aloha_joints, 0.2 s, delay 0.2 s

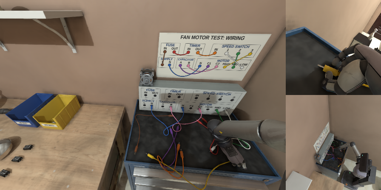R joints 125 39 11 93 106 84 26, 397 -417 965, 11 -51 -85, -98 -21 0, 8, tips 15 24 90, 15 54 92, 6 36 60, -8 35 53. Torso joints 844. Base. Head 6 38. Camera 137 6 1530, 78 8 -61, 10 -100 0
[2.178, 0.676, 0.193, 1.625, 1.855, 1.465, 0.461, 0.10, 0.015, 0.024, 0.090, 0.015, 0.054, 0.092, 0.006, 0.036, 0.060, -0.008, 0.035, 0.053, 0.844, 0.000, 0.000, 0.000, 0.099, 0.661]

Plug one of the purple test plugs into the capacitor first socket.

[2.315, 0.660, 0.176, 1.762, 1.799, 1.488, 0.434, 0.10, 0.015, 0.024, 0.090, 0.015, 0.055, 0.091, 0.006, 0.036, 0.062, -0.008, 0.034, 0.055, 0.844, 0.000, 0.000, 0.000, 0.098, 0.661]
